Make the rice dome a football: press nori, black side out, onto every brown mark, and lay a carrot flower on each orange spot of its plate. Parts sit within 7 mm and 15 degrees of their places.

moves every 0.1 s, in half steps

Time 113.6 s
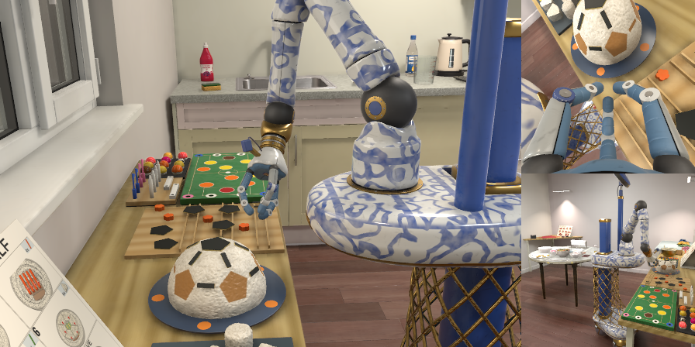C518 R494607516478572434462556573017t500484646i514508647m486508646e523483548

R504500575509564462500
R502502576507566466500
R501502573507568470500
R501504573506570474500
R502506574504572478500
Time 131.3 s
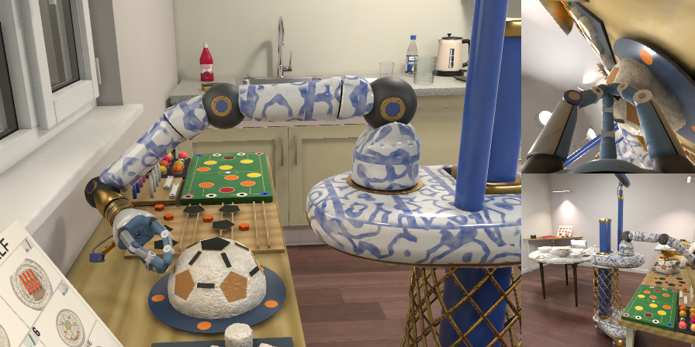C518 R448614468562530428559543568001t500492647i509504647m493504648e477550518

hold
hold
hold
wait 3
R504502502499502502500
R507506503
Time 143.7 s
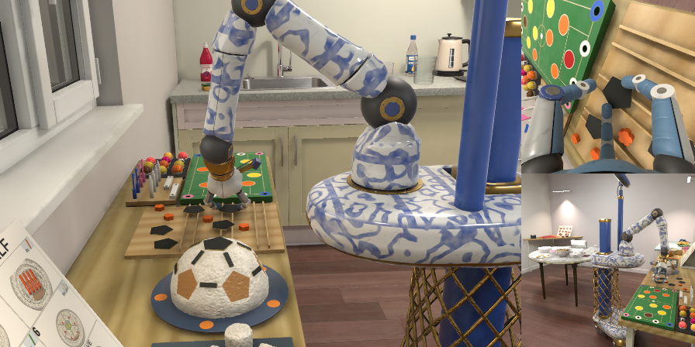C518 R474623571505575566495566425045t500472645i529514647m472514646e494498520

hold
hold
hold
R500486500
R499472497499502502500
R498456490500506504500
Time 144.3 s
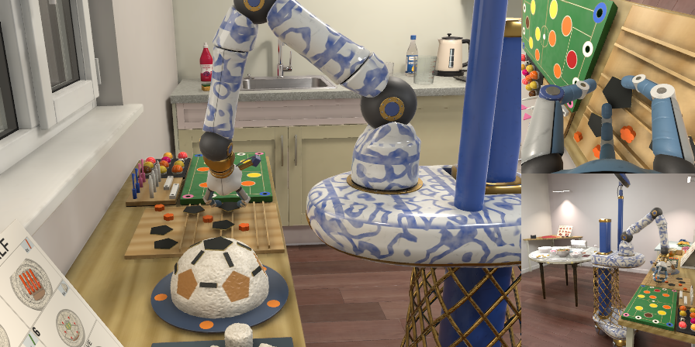C518 R474620571505575565495566425045t500472645i529514647m472514646e496496520

R496444480500512509500
R491434463498526519500
R485430448497540530500
R482438436498550537500
R480450431497556539500
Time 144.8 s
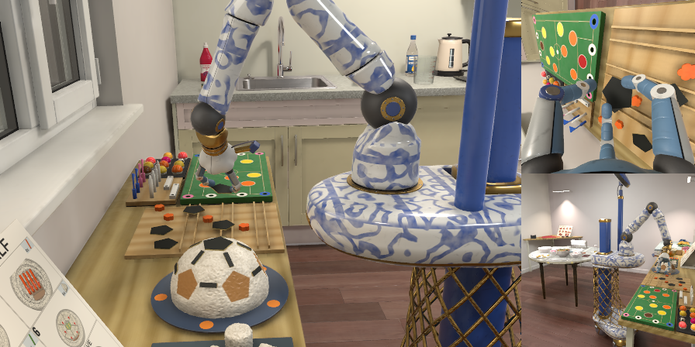C518 R471604560507577563462560430045t500472645i529514647m472514646e507485516

R480460426497560539500
R479468424497562539500
R479474419500562538500
R479478419500560538500
R479480419501560536500
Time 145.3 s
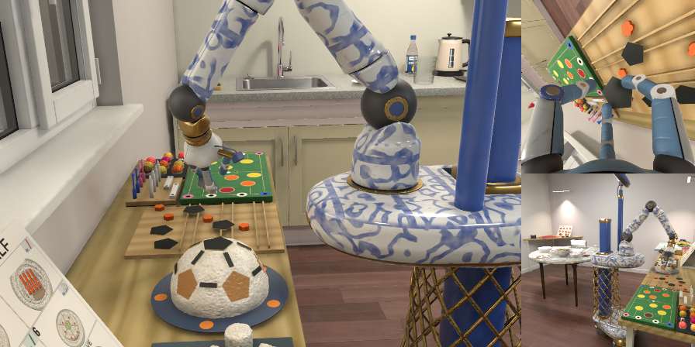C518 R466596540511581557414537464045t500472645i529514647m472514646e510482509

R479482419501562536500
R478486416502562534500
R479490417502562534500
R479492417502564532500
R479494417502564532500
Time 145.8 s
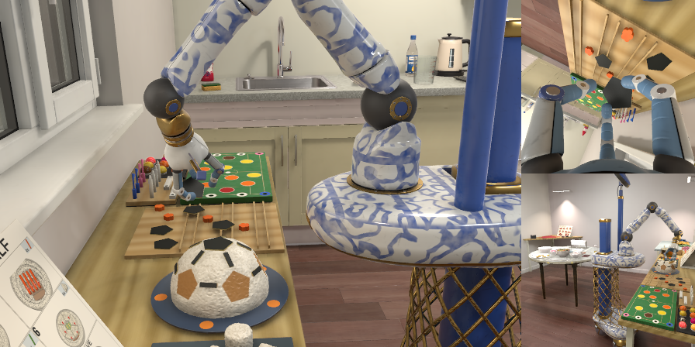C518 R460593518516584552402507518045t500472645i529514647m472514646e509485499

R479496417503564530500
R479496417505564531500
R479500417506564529500
R480502415506564529500
R479504417506564529500e485528466
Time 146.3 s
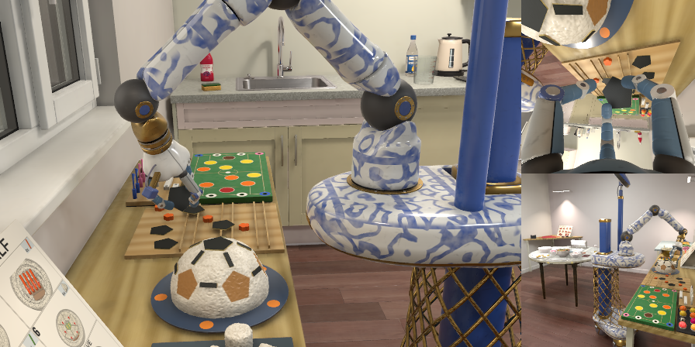C518 R455592496520587546429481568045t500472645i529514647m472514646e506491488

R482504416507564528500
R482508416508566526500
R482510416508566526500
R484512417509566524500
R486516418509568524500
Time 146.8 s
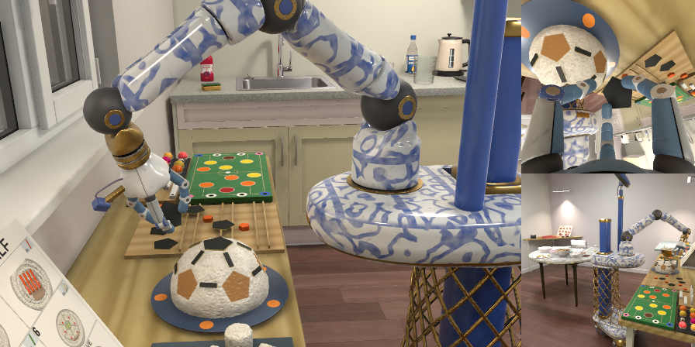C518 R451594476524589540479465591045t500472645i529514647m472514646e502501478

R488520419509568522500
R489526420510566520500
R496532425511564519500
R499540433511558519500
R506546450508548515500
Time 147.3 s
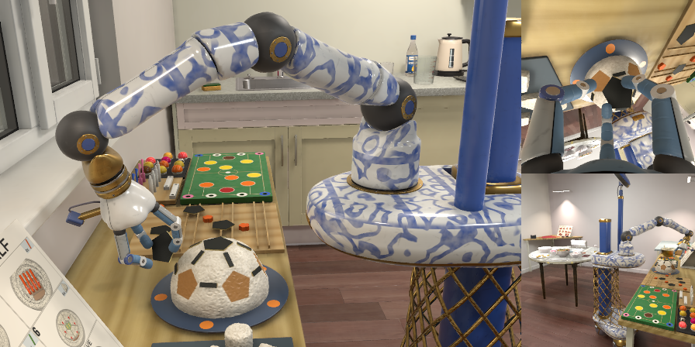C518 R448602454528590533544457579045t500472645i529514647m472514646e499516467

R514552467506536510500
R519554487504524506500
R521552501502516505500
R519540511
R515526511
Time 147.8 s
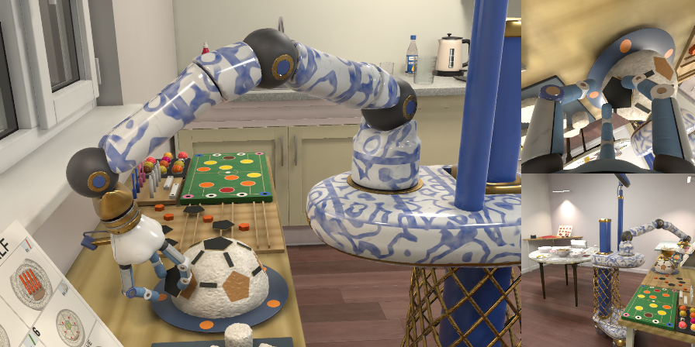C518 R453615450529591530562458566045t500472645i529514647m472514646e499521464

R507512508
hold
hold
hold
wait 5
R506502505504502497500
